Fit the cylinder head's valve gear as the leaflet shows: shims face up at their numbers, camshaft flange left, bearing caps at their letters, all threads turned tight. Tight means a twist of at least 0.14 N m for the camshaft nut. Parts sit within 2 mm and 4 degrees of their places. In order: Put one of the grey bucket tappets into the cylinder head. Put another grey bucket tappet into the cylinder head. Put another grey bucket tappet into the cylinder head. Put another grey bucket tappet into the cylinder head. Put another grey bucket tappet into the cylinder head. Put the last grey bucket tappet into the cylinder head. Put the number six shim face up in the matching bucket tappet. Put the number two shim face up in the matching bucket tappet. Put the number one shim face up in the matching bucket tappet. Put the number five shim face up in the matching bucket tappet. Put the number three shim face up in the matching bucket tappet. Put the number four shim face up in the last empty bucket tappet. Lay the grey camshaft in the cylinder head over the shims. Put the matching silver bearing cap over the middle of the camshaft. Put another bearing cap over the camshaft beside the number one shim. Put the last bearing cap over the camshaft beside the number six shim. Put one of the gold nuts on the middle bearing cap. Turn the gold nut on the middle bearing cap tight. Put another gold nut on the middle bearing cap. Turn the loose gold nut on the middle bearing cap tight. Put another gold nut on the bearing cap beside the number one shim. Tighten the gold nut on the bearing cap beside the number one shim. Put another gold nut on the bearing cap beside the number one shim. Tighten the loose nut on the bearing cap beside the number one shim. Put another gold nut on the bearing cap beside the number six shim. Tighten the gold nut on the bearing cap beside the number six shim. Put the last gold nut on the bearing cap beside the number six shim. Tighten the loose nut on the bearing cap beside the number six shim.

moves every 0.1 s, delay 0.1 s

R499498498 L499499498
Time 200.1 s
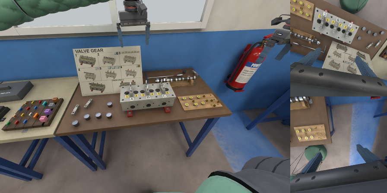C544 R645563376500600500596500527110e692562272 L489550391500600500404500473110e380515329 E485543

B498497497
B495488489
B490477480
L506497498 B485469473
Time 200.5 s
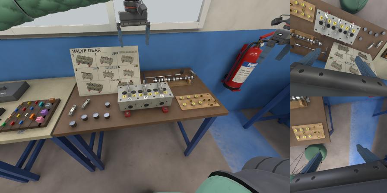C544 R646562376500600500596500527110e693562273 L490551391500600500404500473110e380515328 E485543

B483465469
R500498498 B483465469
B486470474
B490479481
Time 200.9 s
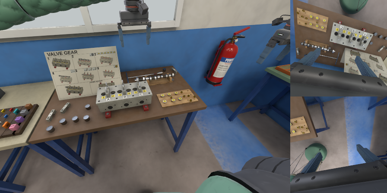C544 R645564376499600500596501527110e688562274 L490550390499600500404499473110e376515329 E485543

L492500500
hold
hold
hold
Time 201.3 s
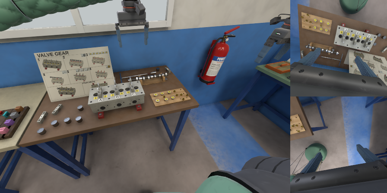C544 R644563377500600500596500527110e692562273 L488551391500600500404500473110e379515329 E485543

hold
hold
hold
hold
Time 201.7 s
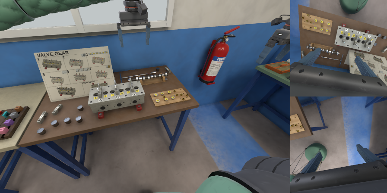C544 R645564376500600500596501527110e692562272 L490550391500600500404499473110e380515329 E485543

hold
hold
hold
E510498
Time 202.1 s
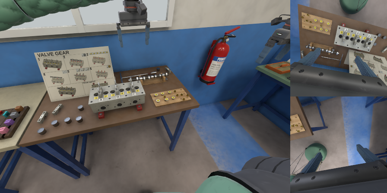C544 R645563376500600500596500527110e692562272 L489550391500600500404500473110e380515329 E485543

E531492
E554486
E562484
E549488
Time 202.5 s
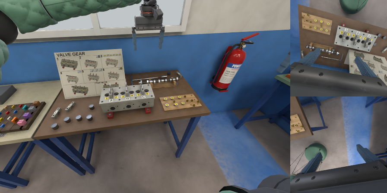C542 R663564356500600500599500514110e696563247 L511551391500600500401500486110e394516345 E492541

hold
hold
hold
hold
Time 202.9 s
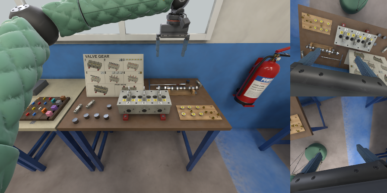C540 R679565333500600500600500501110e697563221 L532552388500600500400500499110e410516358 E500539

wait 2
R493502507501499500460 L490504498500497500460
R486506517501498500460e501499518 L480511498500493500460
R478511529502497501460e502497527 L467519498500488500460
R473514538503497501460e502495532 L458525498500485500500e485509498
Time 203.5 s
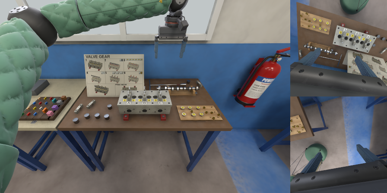C540 R676567336499600500600501502104e696563223 L529554388499600500400499495110e407518358 E500539

R470517542503496501460e501491535 L453529496500483500500e461517492
R470515542504496501476e500485534 L453528495500482499460e458518490
R469517541504496501500 L452529495500482499460e458519488
R469518541504496501500 L453528496500483500472e461518487
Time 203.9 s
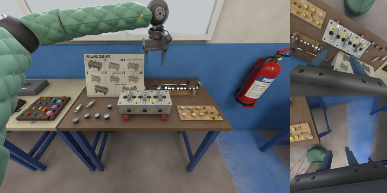C540 R665573353498600504600502507041e697560235 L511566386500600500404500471068e389523352 E500539

R470517542504496501500 L453529496500483500500e464517486
R470518543504496501500e494470539 L453530496500482500500
R469518544504496501500e492464542 L451530496500482500500
R469517544504496501500 L451530496500482500500
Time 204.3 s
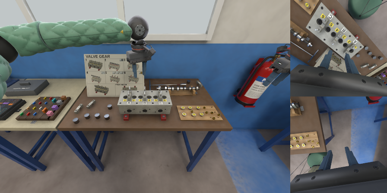C540 R653582371496600508599503513041e696550249 L492579385500600500414500448040e372529345 E500539

R469517543504496501500 L452530496500482500500
R469518543504496501500 L454531496500482500500
R469518543504496501500e482466548 L454531496500483500500e469518478
R469517543504496501500e479466549 L455532496500483500500e470517477
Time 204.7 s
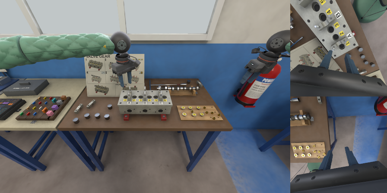C540 R641589389495599513598503519041e693537265 L473592384500600500431500428040e356537335 E500539

R469517542504496501500e475465550 L456533496500484500500e473518477
R469518543504496501500e473472552 L457535496500484500500e475520478
R468517544504496501500e469473553 L460537497500485500500e476521480
R469517543504496501500e467477553 L466537497500487500500e483520483
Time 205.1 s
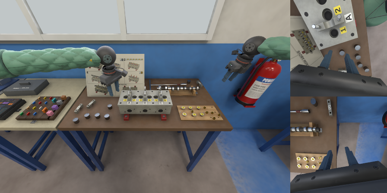C540 R628597407493598517597503524041e684523283 L455607382500600500450500413040e342544323 E500539

R469518542504496501500e463478553 L477532497500492500500e489516491
R470518542504496501500e462483553 L488524498500496500500
R469517544505496500500 L496513499
R469518544505496500500 L499504499
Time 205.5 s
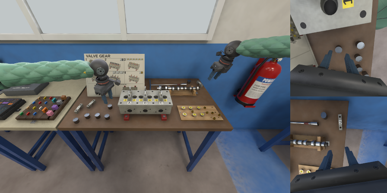C540 R617605425491597521595503530041e671513302 L445620382500600500462500408040e337550317 E500539

R468518543504496501500
R468518543504496501500
R469517542504496500500
R472517537504496500500
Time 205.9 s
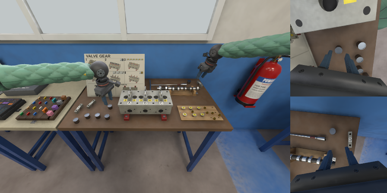C540 R604613443489596526594501535041e658515319 L445622381500600500462500407040e337551316 E500539

R480517525
R489516513502499501500
R496509503
R499503500
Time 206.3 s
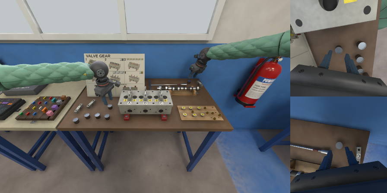C540 R596620455488595528592500539041e649520330 L445622381500600500462500407040e337550316 E500539

R499499499
hold
hold
hold
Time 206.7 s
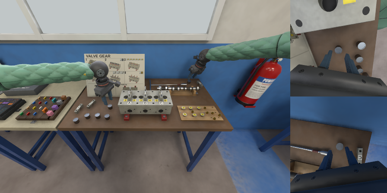C540 R596621455488595529592500539041e649520330 L445622381500600500462500407040e337551316 E500539

L500499499
hold
R501497498 L500498498
R501497497
L500498498
hold
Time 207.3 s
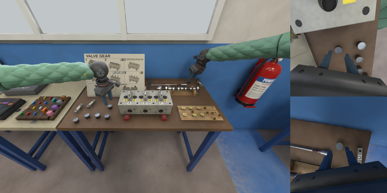C540 R596621455488595529592500539041e649520330 L445622381500600500462500407040e337551316 E500539

R500498499
hold
L500500499500499500500
L501504499500494500500
L501509499500490500500
